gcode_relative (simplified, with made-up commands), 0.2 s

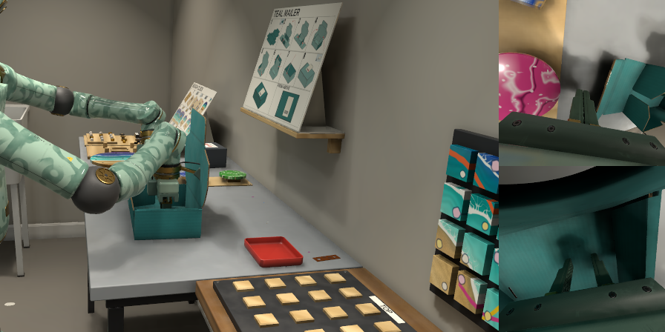R 514 -51 15, 1 0 -100, -6 -100 0, 34. L 530 286 31, -1 -40 -92, -5 -92 40, 0. Base. Camera 293 -1300 468, 32 92 -23, 95 -31 7

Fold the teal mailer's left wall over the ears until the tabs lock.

T1 G91 G1 X0.0 Y0.0 Z0.0 A0.0 B0.0 C0.0 S34.4
T2 G91 G1 X1.1 Y0.3 Z-0.6 A0.0 B0.0 C0.0 S5.0
